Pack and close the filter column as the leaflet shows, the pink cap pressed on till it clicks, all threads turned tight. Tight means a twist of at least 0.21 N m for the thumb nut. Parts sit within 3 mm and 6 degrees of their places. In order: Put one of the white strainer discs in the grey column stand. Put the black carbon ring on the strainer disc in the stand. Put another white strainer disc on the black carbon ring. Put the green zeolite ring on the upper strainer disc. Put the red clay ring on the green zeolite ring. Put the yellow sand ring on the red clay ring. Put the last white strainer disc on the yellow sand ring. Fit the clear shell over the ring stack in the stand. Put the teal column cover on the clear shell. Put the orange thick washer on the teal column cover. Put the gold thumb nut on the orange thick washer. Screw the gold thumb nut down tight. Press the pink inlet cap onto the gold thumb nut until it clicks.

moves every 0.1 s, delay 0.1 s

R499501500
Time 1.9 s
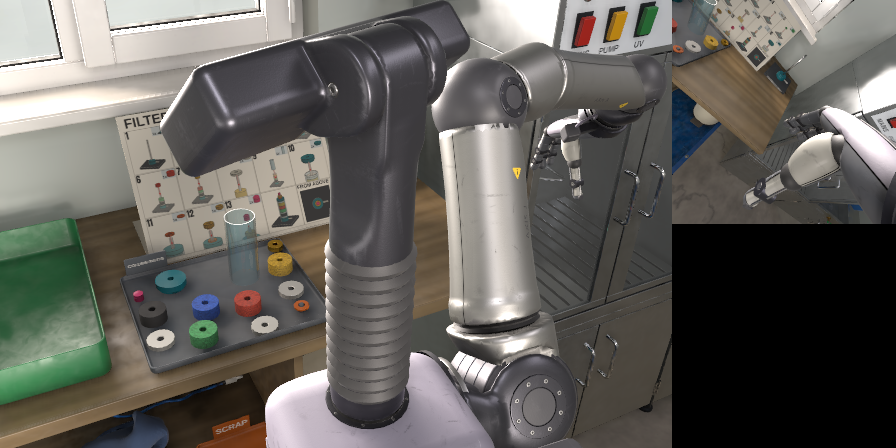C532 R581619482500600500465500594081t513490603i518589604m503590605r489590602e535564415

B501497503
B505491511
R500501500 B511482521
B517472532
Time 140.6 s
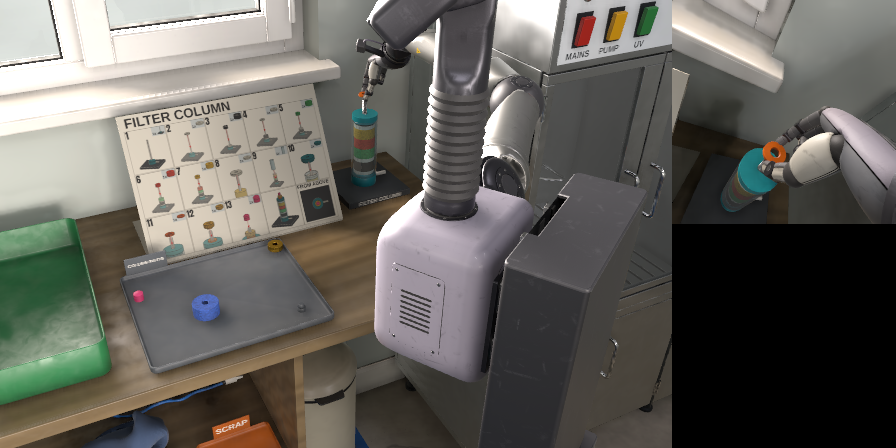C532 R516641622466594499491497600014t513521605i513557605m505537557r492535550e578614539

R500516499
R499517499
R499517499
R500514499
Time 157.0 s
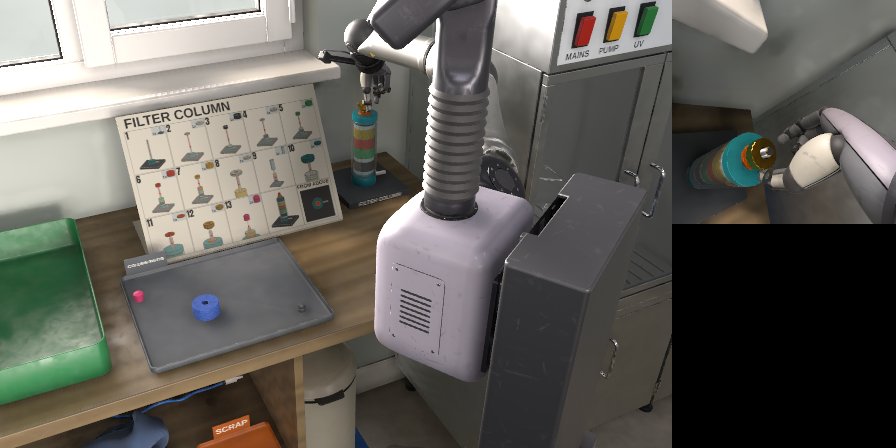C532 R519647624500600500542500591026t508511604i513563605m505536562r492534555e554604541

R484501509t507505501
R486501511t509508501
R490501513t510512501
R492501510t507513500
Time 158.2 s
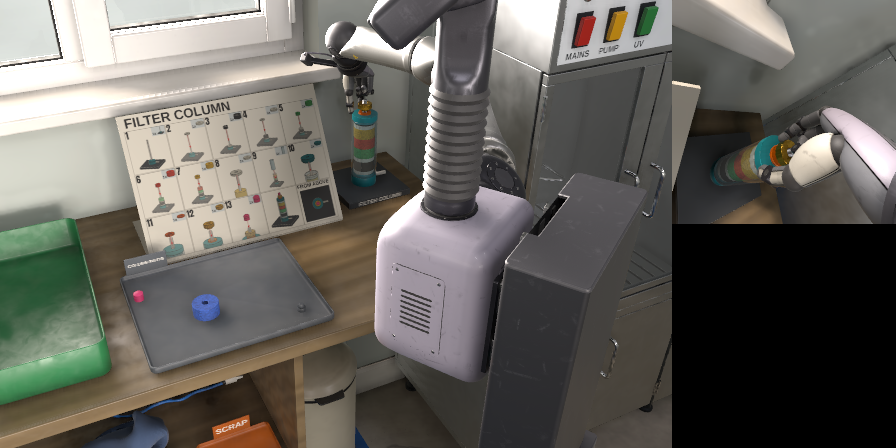C532 R511647619500600501541499591024t513515604i514567606m505536562r492533555e554603541

R517501489i499496500
R514501486i498492499
R508501484i499489499
R507501488i500488499
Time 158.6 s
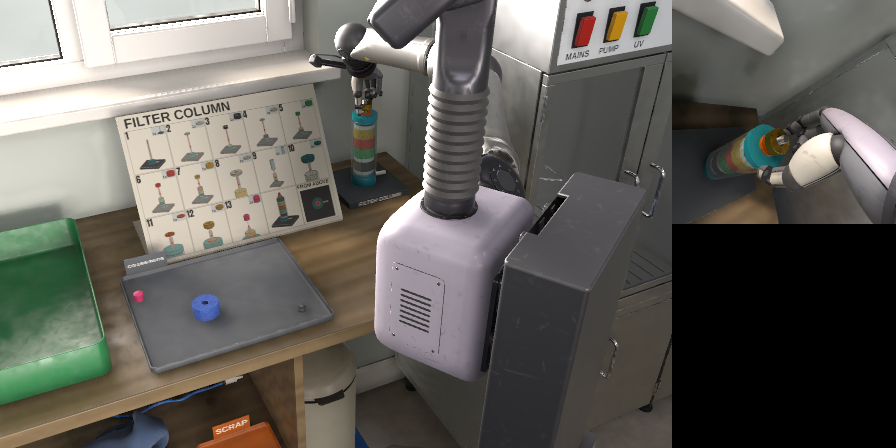C532 R516647617500600501542500591027t513514604i512571605m505536562r492534555e561603541

R509500495i501488499
R511500508i502489499
R511500523
R509501528i500501501
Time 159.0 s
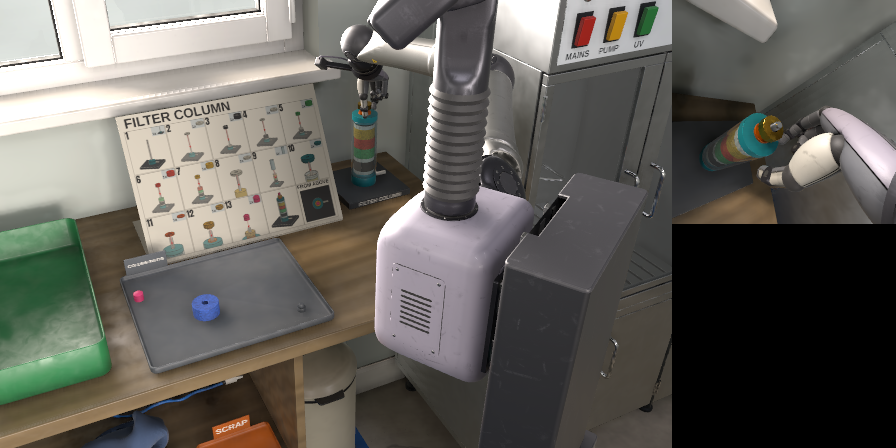C532 R519647616500600500542500591021t513514604i513559604m505536562r492533555e563604540

R505500521i500505501
Ri500505501
R500500502
hold
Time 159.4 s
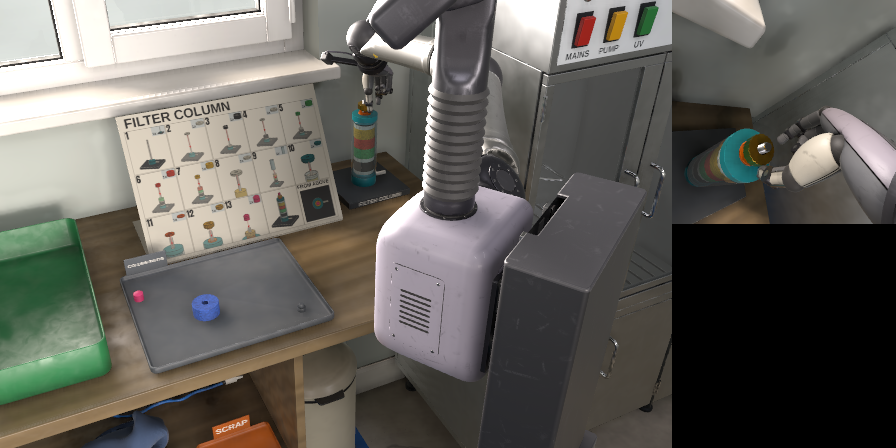C532 R521647623500600500542500591023t513514604i513563605m505536562r492534555e559604541

hold
R495500502
R490500505
R485500506
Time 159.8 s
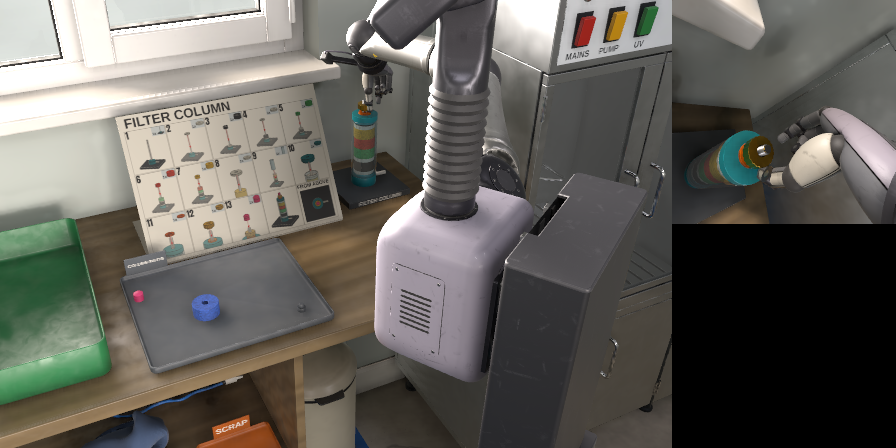C532 R520647624500600500542500591025t509513604i513563605m505536562r492534555e557604541

R482501506
R482501507t506503501
R484501510t509506501
R489501512t510510500
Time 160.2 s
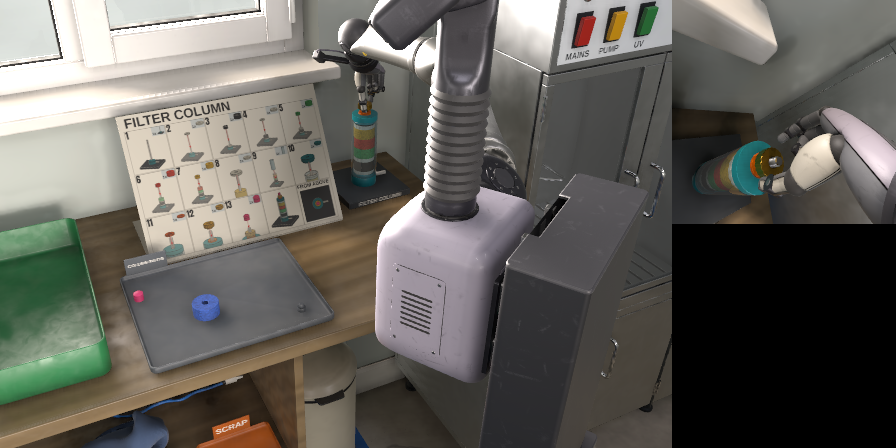C532 R515647625500600500541500591031t509506605i513563605m505536562r492533555e549604541

R492501513t508513500
R491501507t504512499
R488501497t501508499
R486500481t497500500
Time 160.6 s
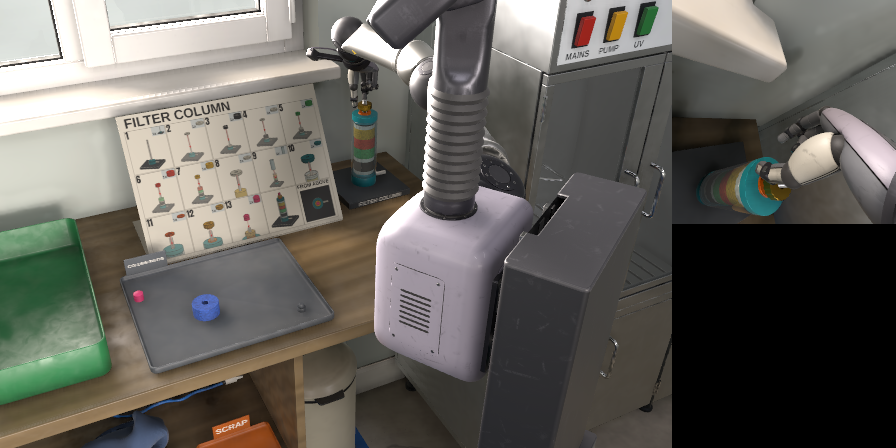C532 R512647628500600500542500591018t517519604i513563605m505536562r492534555e542606541

R489500470t496496500
R499500470
R508501477t498497500
R513501486
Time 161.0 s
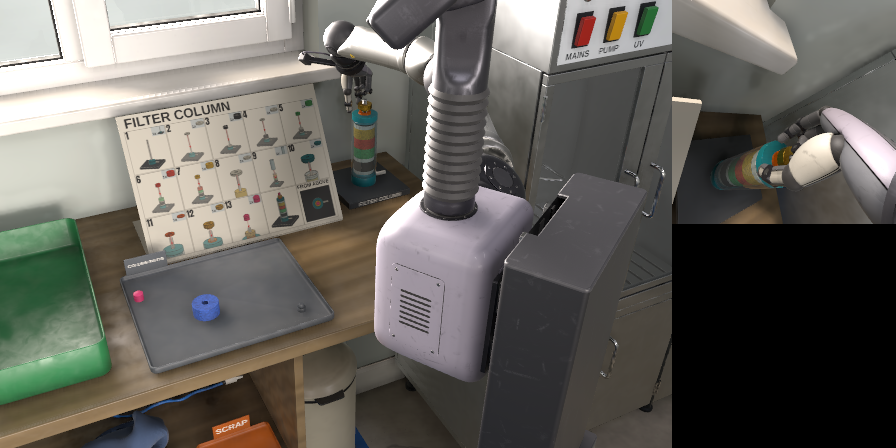C532 R510647620500600501542500591022t513515604i513564605m505536562r492533555e551603541

R515501491
R516501491
R516501488
R512501485i498491499
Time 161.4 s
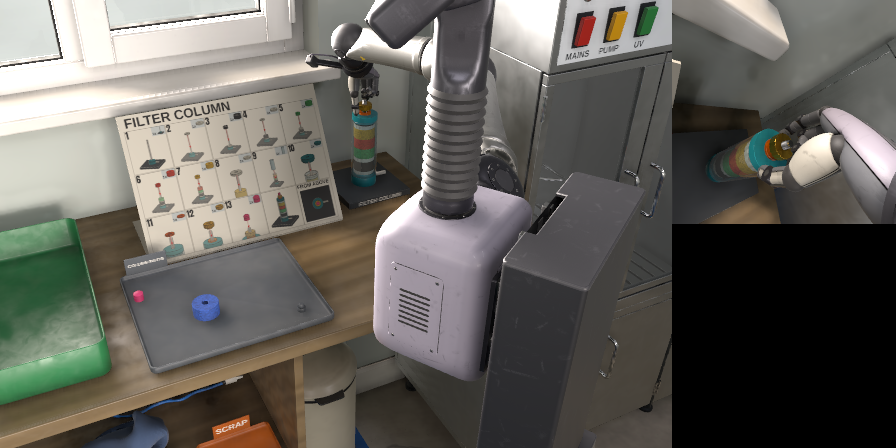C532 R516647617500600501542499591026t513515604i513572606m505536562r492534555e559603541

R507501485i498489499
R508500491i500488499
R511500500i501488499
R512500515i502490499
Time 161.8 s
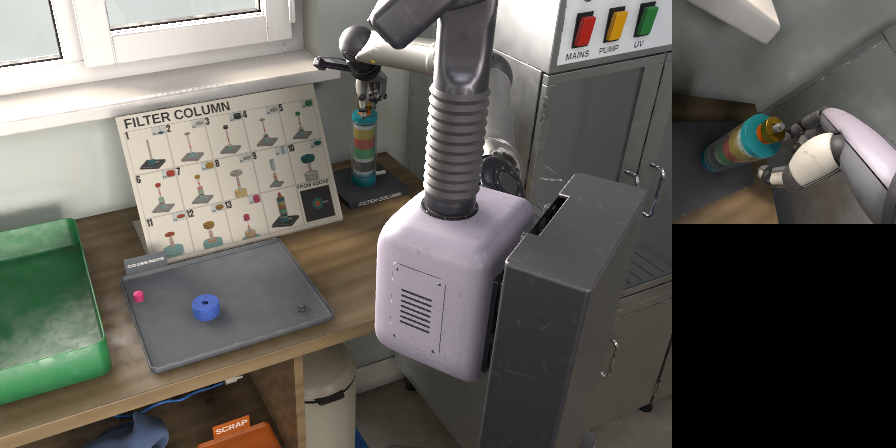C532 R518647615500600500542500591022t513515604i512562605m505536562r492533555e564603540

R510501528i501497500
R502501529i500503501
R492501521i500505501
R486500512i500504500
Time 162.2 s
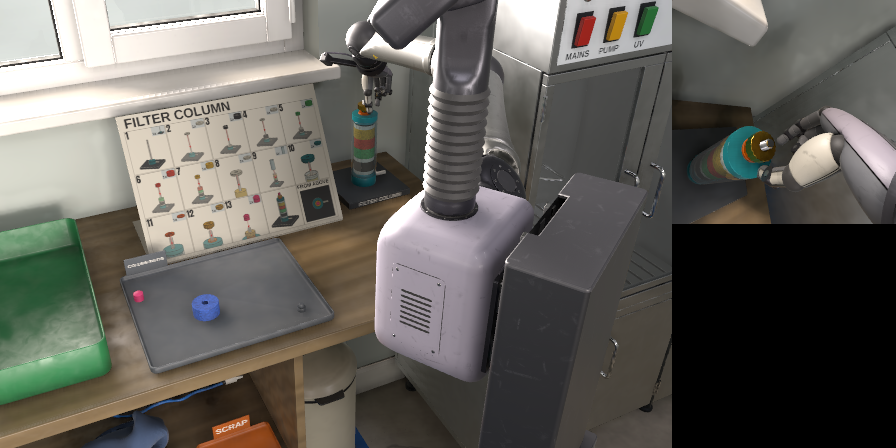C532 R520648623500600500542500591023t511513604i513561605m505536562r492534555e557604541

R483500507
R483500508t506503500i500501500
R484501510t509506500
R488500512t510510500
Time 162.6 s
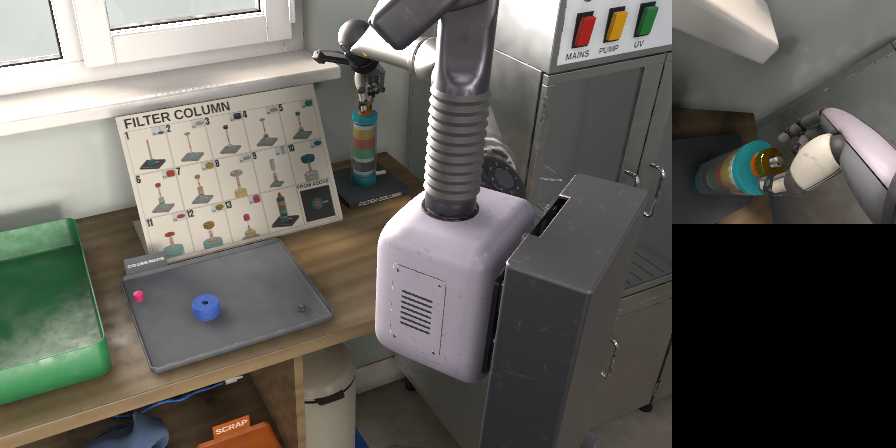C532 R515647625500600500541500591032t509506604i513564605m505536562r492534555e549604541

R492501512t508513500
R491501506t504512500
R488501497t501508500
R486500482t497500500
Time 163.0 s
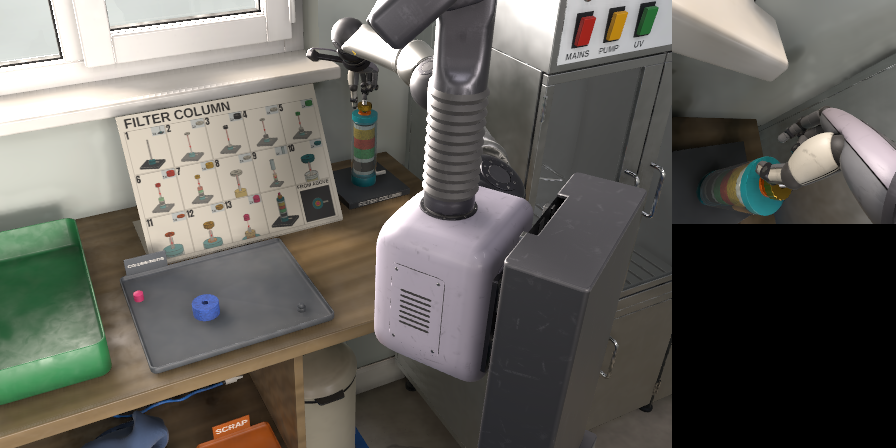C532 R512648628500600500542500591018t517519604i513564605m505536562r492533555e542606541

R490500470t496496500
R499500470
R508500476t498497500
R513501486
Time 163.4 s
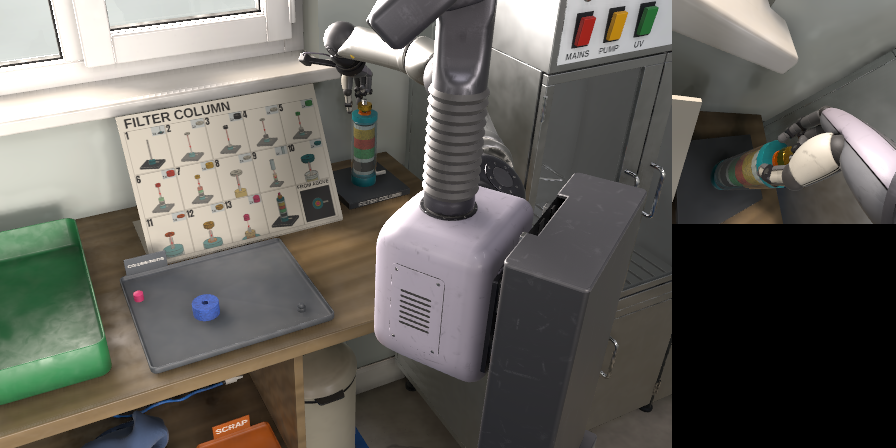C532 R511647620500600501541499591023t513515604i513565605m505536562r492534555e551602541

R515501491
R517501491
R516501488
R511501485i498491500
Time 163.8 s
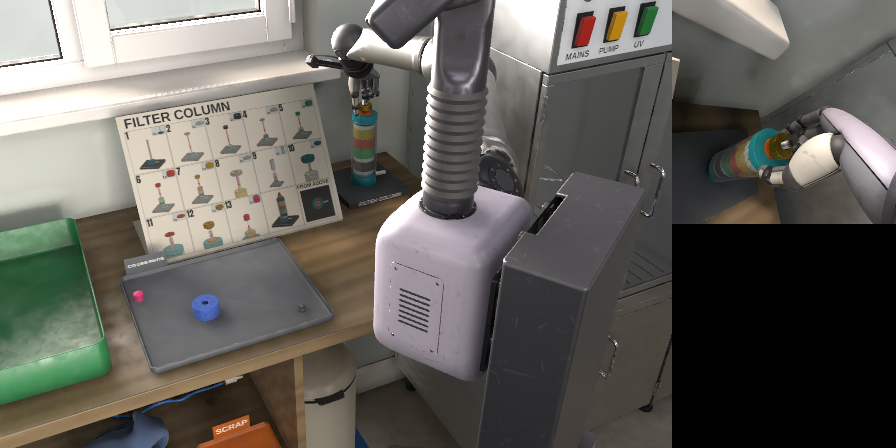C532 R515648618500600501541499591026t513515604i513572605m505536562r492534555e559602541

R507501485i499489499
R508501491i500488499
R511500500i501488499
R511500515i501490499
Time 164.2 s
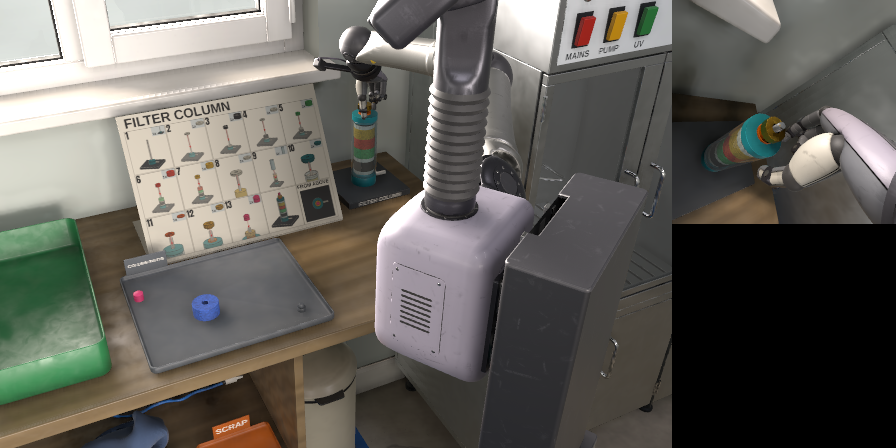C532 R518648615500600500542500591022t513515604i512562605m505536562r492534555e564603540

R510501528i501497500
R502501529i500503501
R493500522i500505501
R486500512i500505500
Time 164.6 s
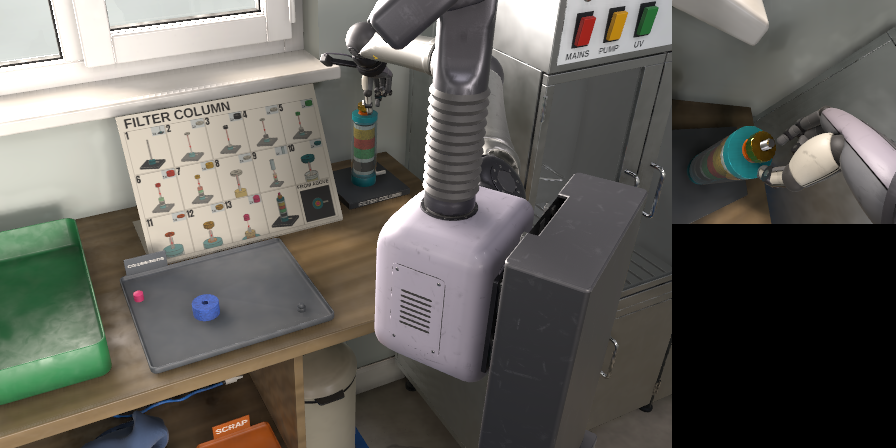C532 R520648623500600500542500591023t511513604i513561605m505536562r492534555e557603541

R483500507
R483500507t506504500i500501500
R484500510t509506500
R488501512t510510500
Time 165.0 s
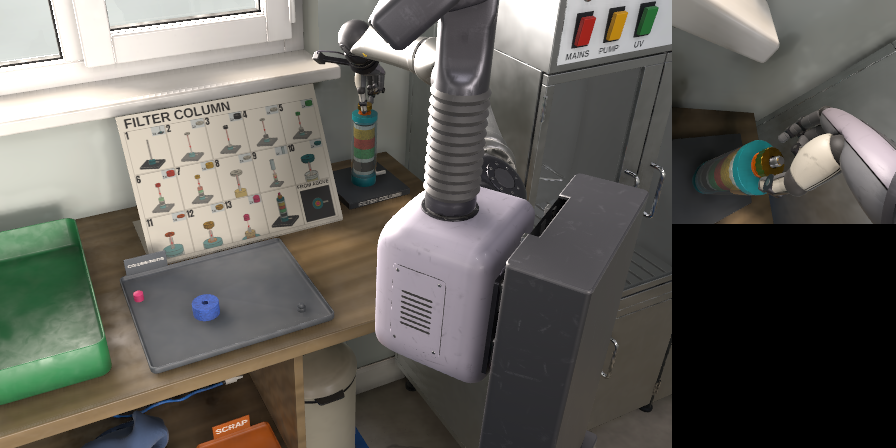C532 R515648625500600500541500591031t509506604i513564605m505536562r492534555e549604541

R492501513t508513500
R491501506t504513499
R488501497t501508499
R486500481t497500500
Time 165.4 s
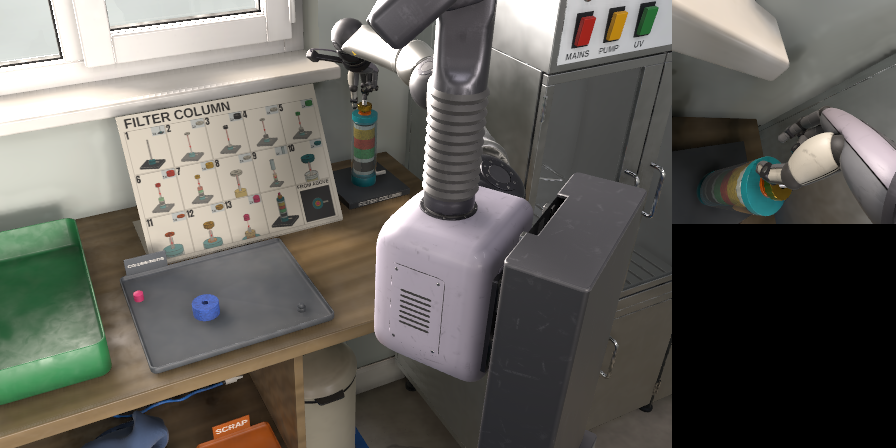C532 R512648628500600500542500591018t517519604i513564605m505536562r492533555e542606541

R489500470t496496501
R499500470t496495501
R508500477
R514501486
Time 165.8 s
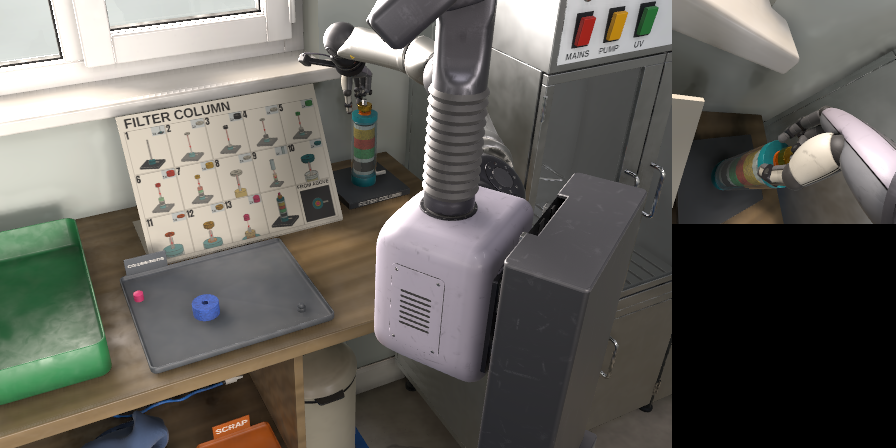C532 R510648620500600501542499591022t513515605i513564605m505536562r492534555e551602541

R515501491
R517501491
R515501488i498495500
R511501485i498491500
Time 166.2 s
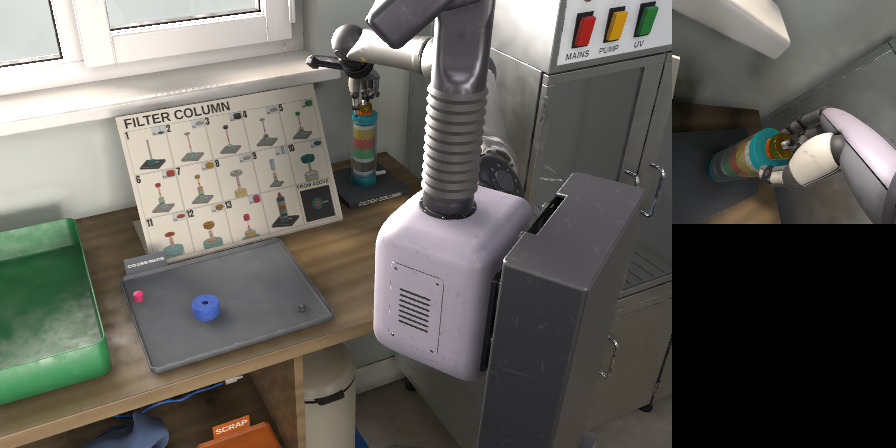C532 R516648617500600501542500591027t513515605i512572606m505536562r492534555e558602541

R507501485i499489500
R509501491i500487499
R511500500i501488499
R512500516i502490499
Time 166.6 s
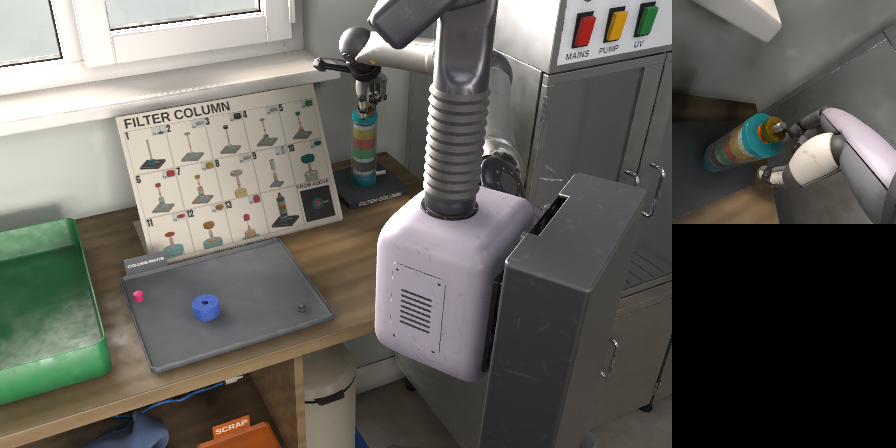C532 R519648615500600500542500591021t512515605i512560605m505536562r492533555e564603540

R510500528i501498500
R506501525i500504501
Ri500505501
Ri500504500
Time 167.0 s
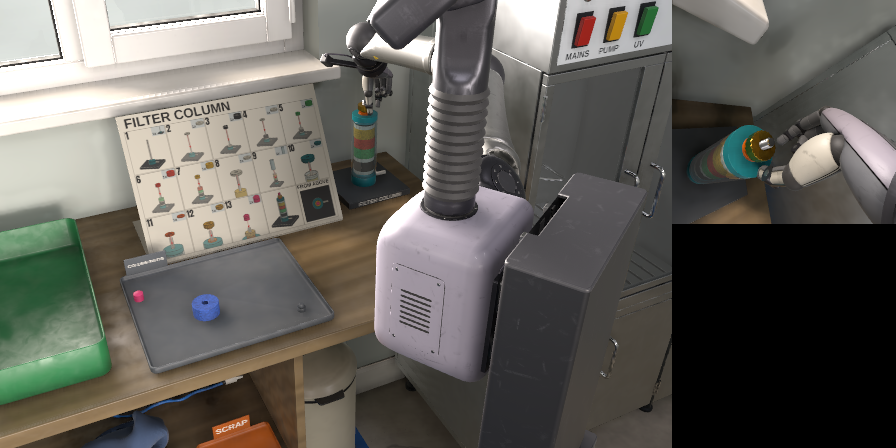C532 R521648622500600500542500591022t512515605i512562606m505536562r492534555e559603541

hold
R500500500
hold
hold
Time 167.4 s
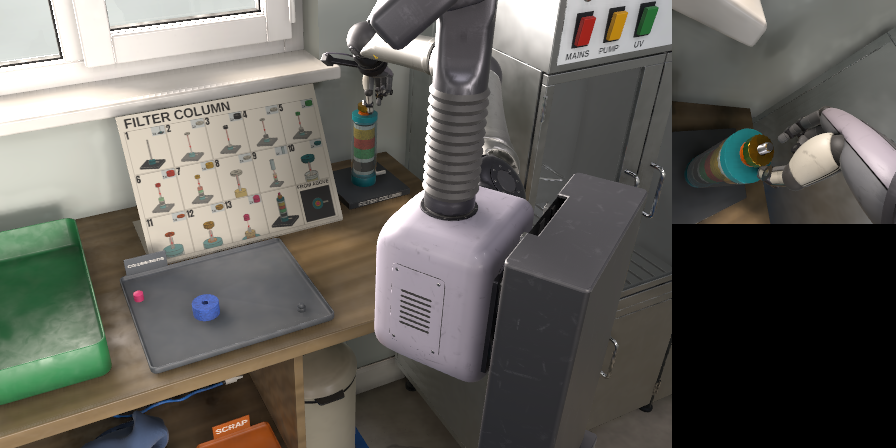C532 R521648623500600500542500591023t512515605i513564605m505536562r492533555e559603541

hold
R495501502
R490501505
R485501506
R482501506t503501500
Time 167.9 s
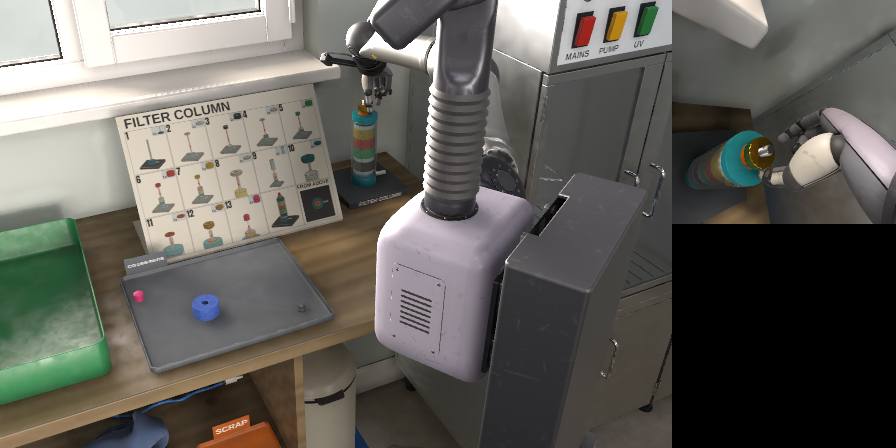C532 R520648624500600500542500591025t507513604i513564605m505536562r492534555e555603541

R482501507
R484501510t510505500
R488501512t511509500
R492501513t509512499
